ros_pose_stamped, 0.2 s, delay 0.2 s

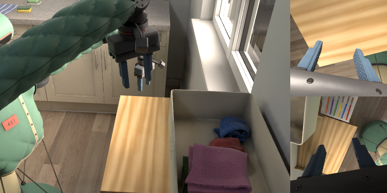R 700 -146 554, 7 6 -100, -71 -70 -9, 50. L 544 446 152, 0 0 -100, -27 -96 0, 60. Camera 897 -750 933, -23 79 -56, 96 29 3
right_pose: {position: {x: 0.6999, y: -0.1460, z: 0.5538}, orientation: {x: -0.922, y: 0.385, z: -0.020, w: 0.040}}
right_gripper: {position: 0.0503}
left_pose: {position: {x: 0.5436, y: 0.4456, z: 0.1522}, orientation: {x: 0.991, y: -0.137, z: -0.002, w: 0.000}}
left_gripper: {position: 0.0597}

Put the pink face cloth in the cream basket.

right_pose: {position: {x: 0.6996, y: -0.1457, z: 0.5523}, orientation: {x: -0.921, y: 0.388, z: -0.016, w: 0.039}}
left_pose: {position: {x: 0.5437, y: 0.4451, z: 0.1524}, orientation: {x: 0.990, y: -0.138, z: -0.002, w: 0.000}}
